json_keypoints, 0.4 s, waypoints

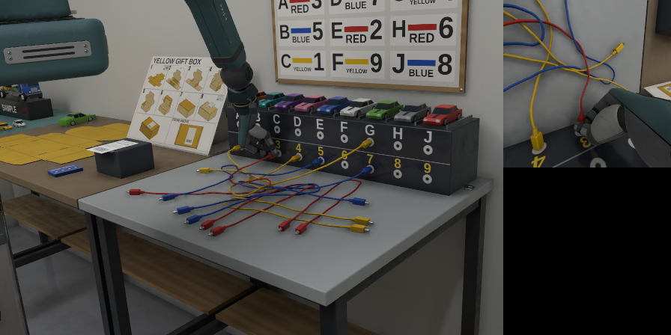R 615 324 38, 75 -17 -64, -45 58 -68, 0, tips 24 42 122, 16 59 126, 6 45 63. Base. Camera -28 -909 407, 41 87 -28, 89 -44 -7
{"arm": {"points": [525.1, 343.8, 114.9, 619.5, 318.2, 44.8, 610.4, 329.7, 31.2], "thumb": [24.4, 41.8, 122.2], "index": [15.6, 59.3, 126.5], "middle": [6.3, 44.8, 62.5]}, "base": [0.0, 0.0, 0.000]}

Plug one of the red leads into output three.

{"arm": {"points": [524.2, 344.0, 112.7, 619.4, 318.4, 43.6, 610.5, 330.0, 29.9], "thumb": [24.0, 39.6, 122.4], "index": [15.4, 61.4, 126.6], "middle": [6.3, 44.8, 62.8]}}
